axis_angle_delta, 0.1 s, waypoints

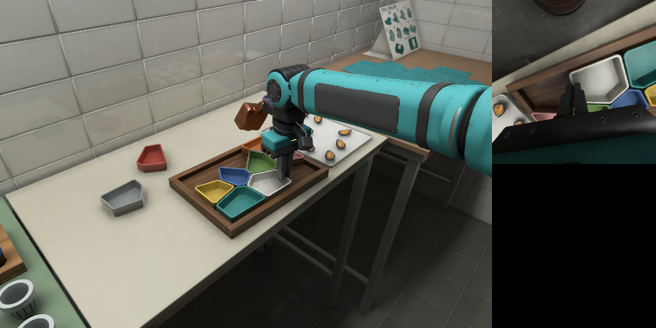R 631 -49 45, 0 0 -100, 5 100 0, 4. Camera 146 433 539, 66 -50 -57, -60 -80 0

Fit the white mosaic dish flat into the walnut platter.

position: 0.0 0.0 0.0; rotation: -0.08 0.07 -0.99 0.8; gripper: 2.0
